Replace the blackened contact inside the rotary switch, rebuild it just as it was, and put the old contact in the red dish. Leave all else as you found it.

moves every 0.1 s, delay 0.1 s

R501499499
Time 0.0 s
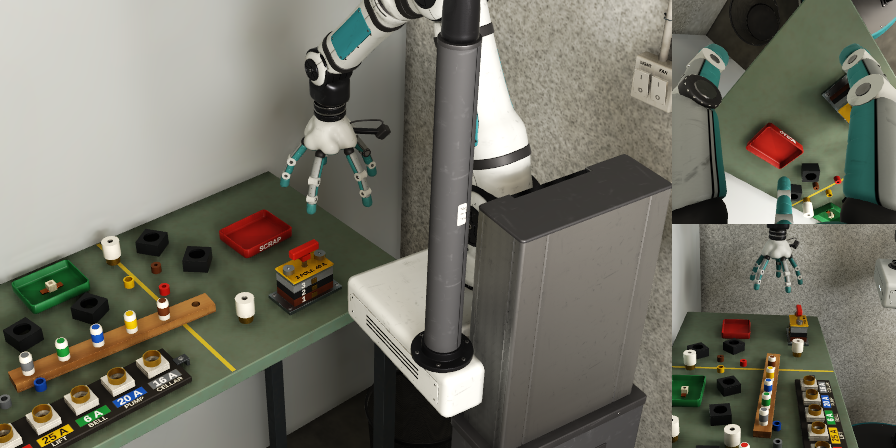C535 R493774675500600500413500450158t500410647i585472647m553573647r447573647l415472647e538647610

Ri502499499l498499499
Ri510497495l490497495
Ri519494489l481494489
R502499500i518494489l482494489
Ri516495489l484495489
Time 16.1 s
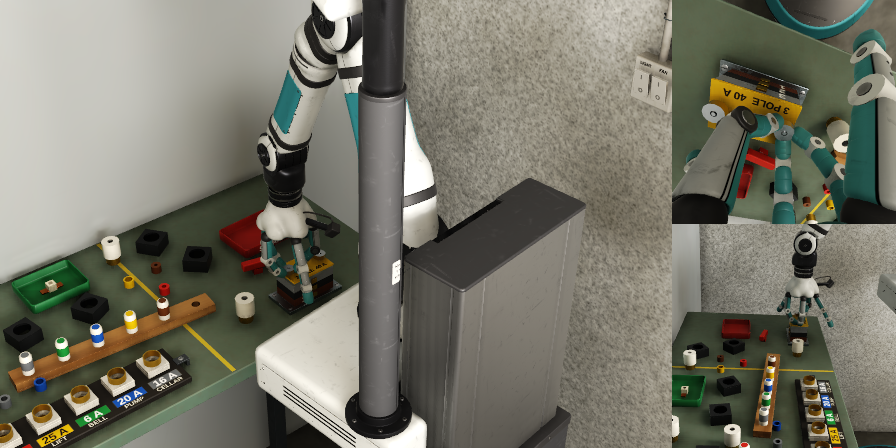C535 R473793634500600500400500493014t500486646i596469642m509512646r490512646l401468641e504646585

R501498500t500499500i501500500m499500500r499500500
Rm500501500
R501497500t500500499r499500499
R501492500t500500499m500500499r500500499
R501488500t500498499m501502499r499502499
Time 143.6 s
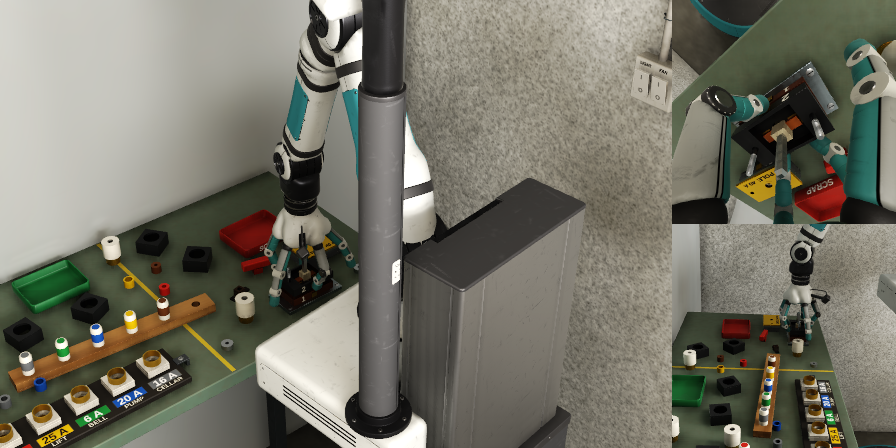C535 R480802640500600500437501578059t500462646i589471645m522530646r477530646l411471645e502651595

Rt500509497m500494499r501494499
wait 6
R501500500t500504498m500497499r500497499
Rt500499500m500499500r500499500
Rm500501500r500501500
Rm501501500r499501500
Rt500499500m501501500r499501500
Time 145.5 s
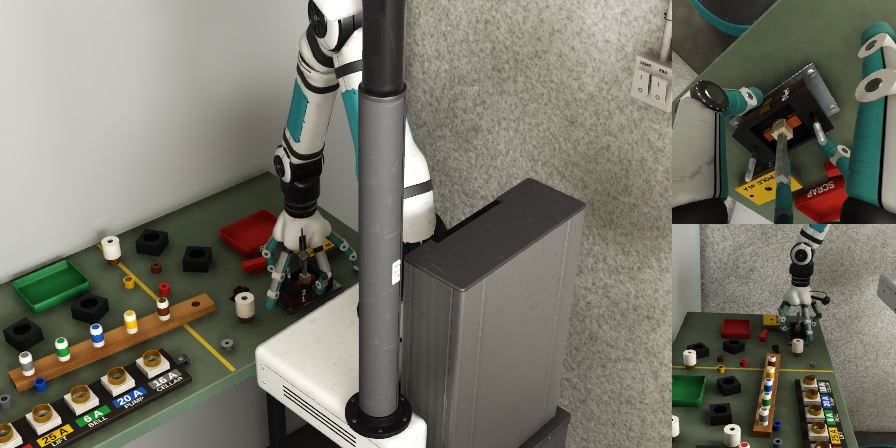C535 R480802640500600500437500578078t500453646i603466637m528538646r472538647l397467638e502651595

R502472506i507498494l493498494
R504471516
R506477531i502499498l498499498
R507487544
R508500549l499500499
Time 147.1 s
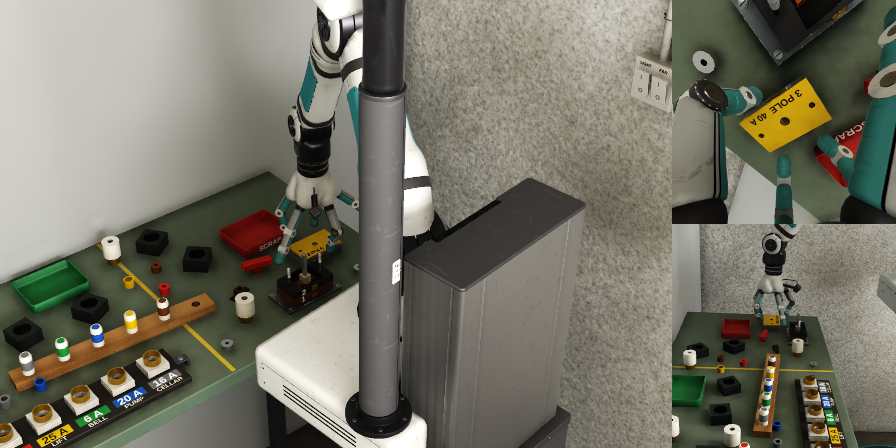C535 R485801671500600500437500578079t500452646i612463629m528538646r472538647l387464629e504660609

R498501498500501500500
R499507498
R500512499
R500512500
R501510500
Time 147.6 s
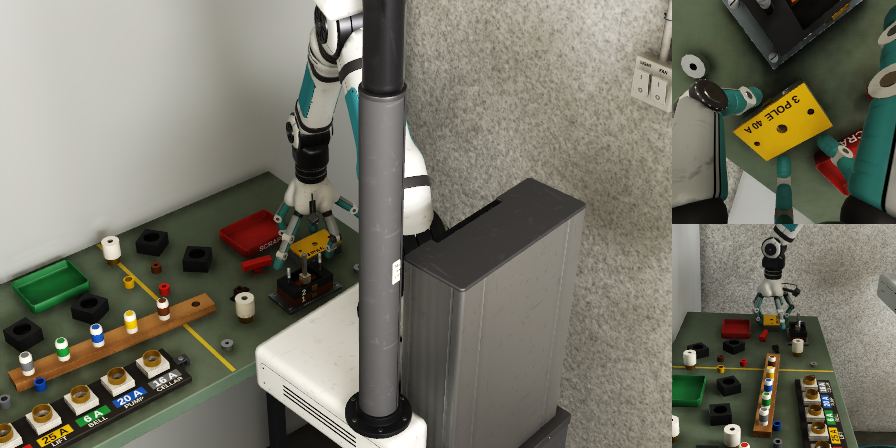C535 R484805671500600500438501578079t500452646i612463629m528538646r472538647l387464629e503662611

R501509499
R501508499
hold
hold
R501500499
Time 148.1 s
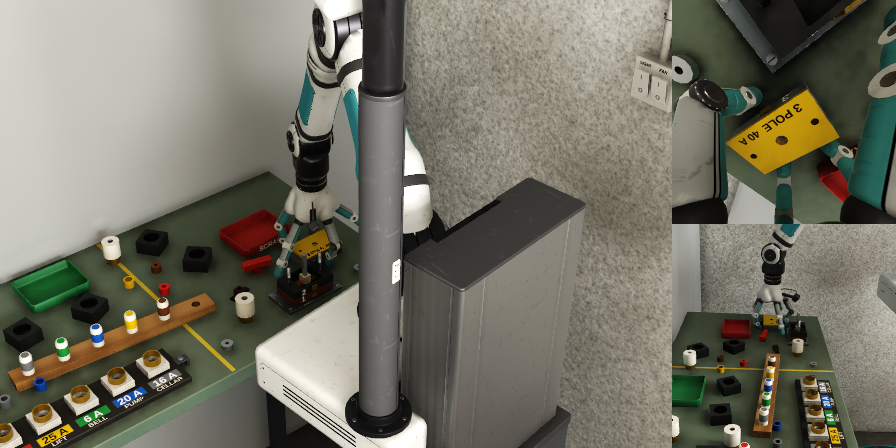C535 R484809671500600500438500578079t500452646i612463629m528538646r472538646l387464629e503664614

hold
Rt500502500m499499500r501499500
Rt500505500m497496500r503496500
Rt500508500m495494500r505493500
Rt500510500m494492500r507491500
Rt500501500m500499500r501499500
Rt500506498i498501502m497496499r503496499l502500502
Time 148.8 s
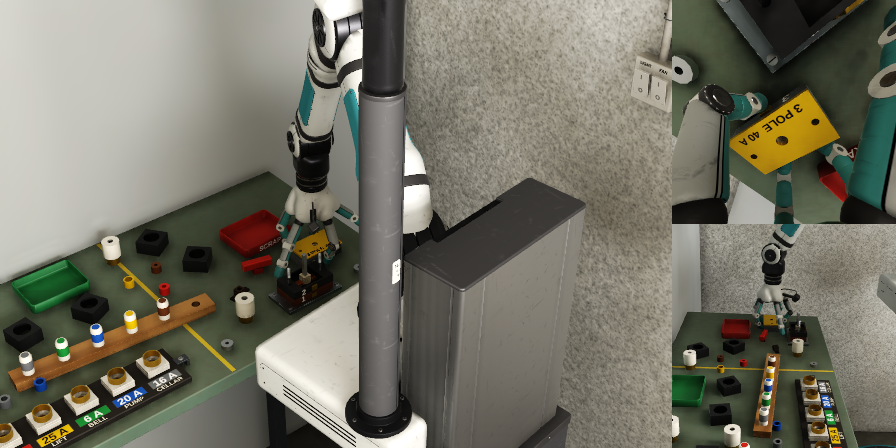C535 R484809671500600500438500578063t500461647i612463629m523532646r477532646l387464629e503664614

Rt500510497i495502504m495493498r505493498l505501505
Rt500513496i494502505m494491497r506491497l506502505
R500498499i494502505l506502505
R500492499i494502505m495492497r506491497l506502505
R500484500i494502505l506502505
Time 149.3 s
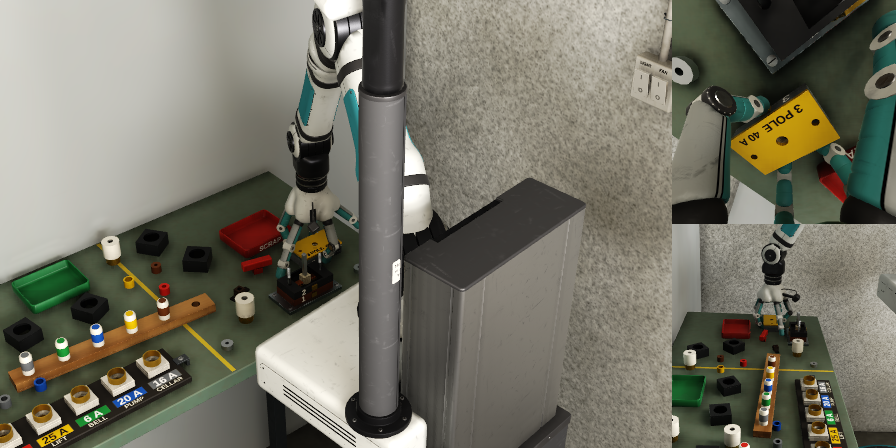C535 R484809671500600500438501578059t500463646i606465634m522531646r478531646l394465635e503664614

R501475498i494502504l506502505
R501468494i494502504m495492498l506502504
R499461487i494502504r504491498
R497457477i493502504l502501501
R496460466t500511496i493502504r504491497l503501502
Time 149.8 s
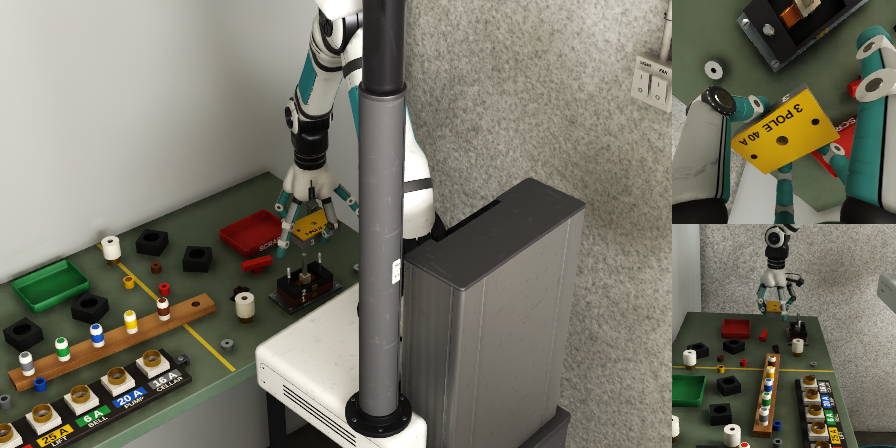C535 R483793667500600500438500578059t500463646i597468641m521531646r478531646l402468641e505656604

R496467459i494502503l504501503
R496477456i495502503
R495486458m496492497l501500500
R496496466l497499498
R498504476
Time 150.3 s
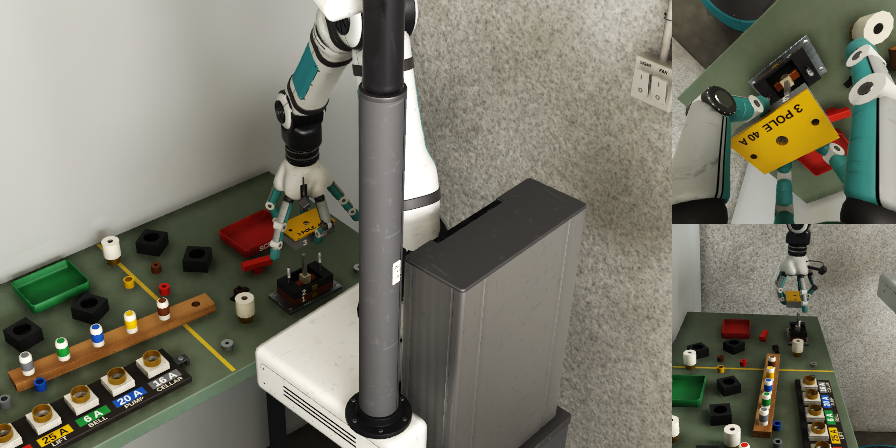C535 R481780644500600500438500578059t500463646i590471645m521531646r478531646l405469643e510644581

R500510488m497491497l500501500
R501511496l501500500
R501507500500499501500
Rl502500501
R501499500l503501502
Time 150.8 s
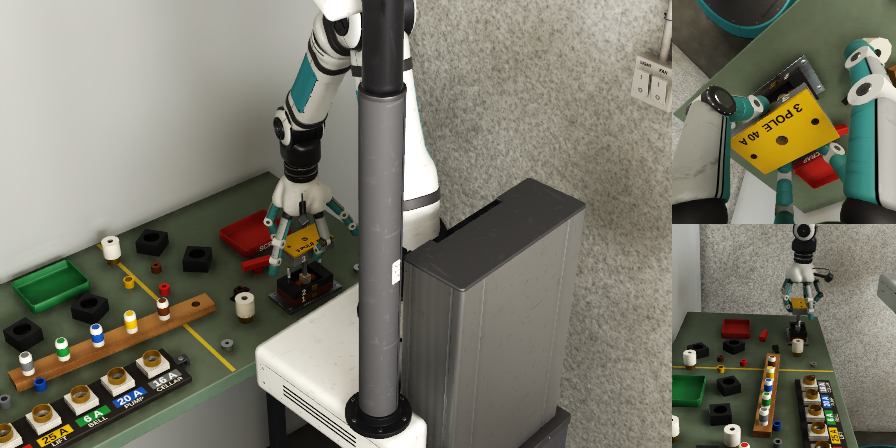C535 R480784640500600500437500578058t500463646i589471645m522530646r478531646l404468642e509644580

hold
hold
R500500500500501500500
R500502500
R500504500
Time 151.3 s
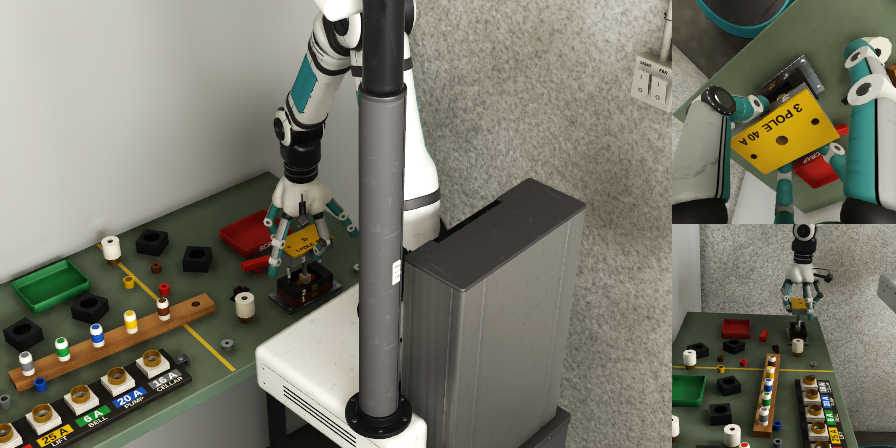C535 R480785640500600500438500578058t500463646i589471645m522530646r479530646l407469644e509644581

R500504500
R500506499
R501507499
R501505500r503491497
hold
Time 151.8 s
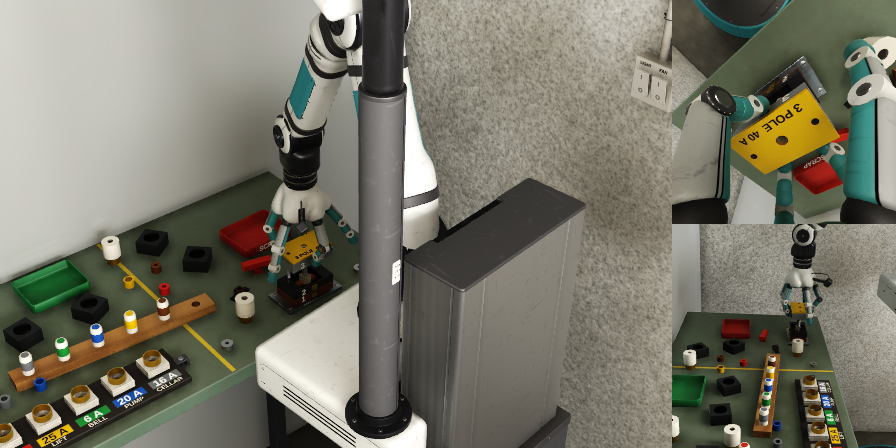C535 R480788640500600500438500578058t500463646i589471645m522530646r478530646l407469644e508645584

hold
R501498499
hold
hold
R501502499
R501506499
